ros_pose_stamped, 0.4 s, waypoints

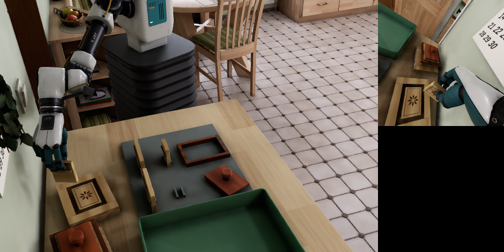R 542 -621 1006, 4 0 -100, 78 -63 3, 7, tips 17 40 122, 22 63 124, 4 62 122, -10 40 66, -21 39 59. Base. Camera 1446 -818 1679, -68 47 -56, 59 80 -5
pose: {position: {x: 0.5417, y: -0.6213, z: 1.0063}, orientation: {x: 0.902, y: 0.430, z: 0.019, w: 0.010}}
gripper: {position: 0.0074}
thumb: {thumb_x: 0.0168, thumb_y: 0.0402, thumb_z: 0.1221}
index: {index_x: 0.0219, index_y: 0.0633, index_z: 0.1236}
middle: {middle_x: 0.0036, middle_y: 0.0618, middle_z: 0.1224}
ring: {ring_x: -0.0100, ring_y: 0.0401, ring_z: 0.0659}
little: {little_x: -0.0210, little_y: 0.0389, little_z: 0.0595}
base: {forward: 0.0000, left: 0.0000, turn_left: 0.000}

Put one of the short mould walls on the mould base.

pose: {position: {x: 0.5838, y: -0.6002, z: 0.9697}, orientation: {x: 0.786, y: 0.618, z: 0.006, w: 0.010}}
gripper: {position: 0.0000}
thumb: {thumb_x: 0.0169, thumb_y: 0.0502, thumb_z: 0.1182}
index: {index_x: 0.0215, index_y: 0.0582, index_z: 0.1220}
middle: {middle_x: 0.0040, middle_y: 0.0585, middle_z: 0.1210}
ring: {ring_x: -0.0100, ring_y: 0.0402, ring_z: 0.0656}
little: {little_x: -0.0211, little_y: 0.0385, little_z: 0.0600}
